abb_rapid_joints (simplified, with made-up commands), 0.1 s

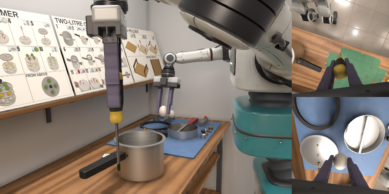R joints 109 80 -114 96 107 -76 -62, 435 -412 139, 8 28 -96, -97 26 -1, 42. L joints 117 66 -87 108 -70 113 -119, 382 330 327, 0 0 -100, -26 97 0, 29. Torso joints 374. Base. Camera 194 789 412, 26 -95 -16, -97 -26 -3
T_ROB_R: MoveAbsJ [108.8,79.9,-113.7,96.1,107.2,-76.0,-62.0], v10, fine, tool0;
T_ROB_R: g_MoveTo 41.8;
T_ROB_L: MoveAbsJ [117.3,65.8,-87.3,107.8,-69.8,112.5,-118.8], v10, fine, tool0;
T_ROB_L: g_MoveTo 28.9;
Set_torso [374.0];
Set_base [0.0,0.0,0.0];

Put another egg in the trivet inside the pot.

T_ROB_R: MoveAbsJ [106.5,72.1,-110.8,98.2,110.8,-79.5,-74.2], v400, fine, tool0;
T_ROB_R: g_MoveTo 40.0;
T_ROB_L: MoveAbsJ [117.3,65.8,-87.2,107.8,-69.8,112.5,-118.9], v10, fine, tool0;
T_ROB_L: g_MoveTo 0.2;
